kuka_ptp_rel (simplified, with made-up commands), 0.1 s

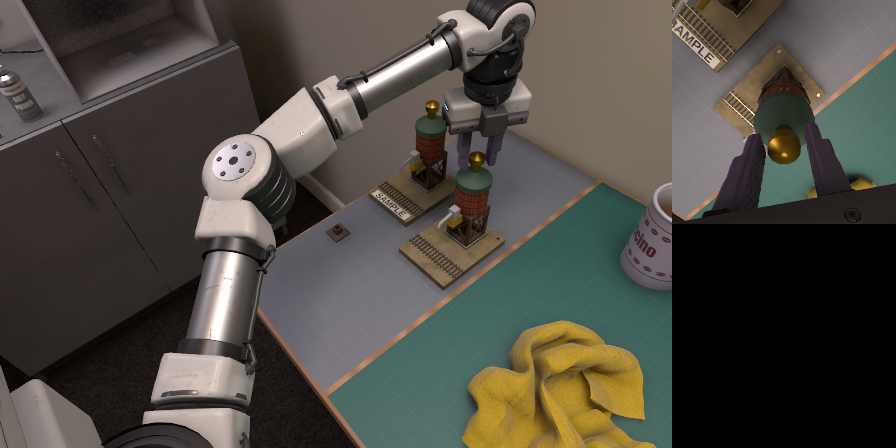R joints -51 103 80 67 -99 -104 104, 828 177 197, 0 0 -100, 85 -53 0, 33. Torso joints 686. Base. Camera 335 -157 699, 36 57 -74, 77 -63 -10

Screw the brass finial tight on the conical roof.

PTP_REL {A1 -0.21, A2 0.45, A3 0.63, A4 0.23, A5 -0.66, A6 0.53, A7 -11.38}
